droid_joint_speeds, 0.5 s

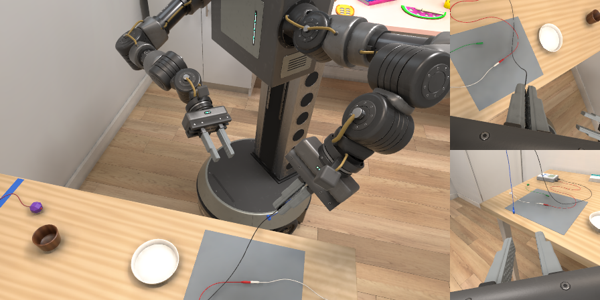R joints 67 -10 -81 94 -28 -25 -116, 394 329 104, 8 94 -34, 99 -2 16, 30. L joints 35 107 -21 110 -64 22 -57, 415 566 198, 50 -21 -84, 9 -95 30, 4. Torso joints 585. Camera 690 799 682, -38 -59 -71, -85 53 2

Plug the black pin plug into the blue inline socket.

[0.00, 0.00, 0.00, 0.00, 0.00, 0.00, 0.00, 0.73, -0.09, -0.06, -0.25, -0.18, 0.25, 0.05, -1.14, 1.00, 0.000]
